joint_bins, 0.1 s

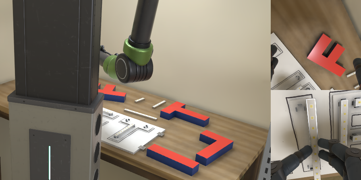R joints -42 5 85 19 -57 151, 405 107 67, -5 -4 -100, -41 -91 6, 8, tips 0 -15 145, 12 11 146, -12 11 147. L joints -1 19 87 37 -76 118, 650 143 206, 16 -5 -99, 48 -87 12, 126, tips 0 75 145, 12 -74 147, -12 -74 147. Torso joints 816. Base. Camera -1185 -381 796, 92 14 -38, 18 -98 7

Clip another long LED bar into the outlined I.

128 129 126 128 129 128 0 128 128 129 128 128 128 128 128 127 128 128 128 128 128 128 255 128 128 128 128 128 128 128 128 128 128 128 128 128
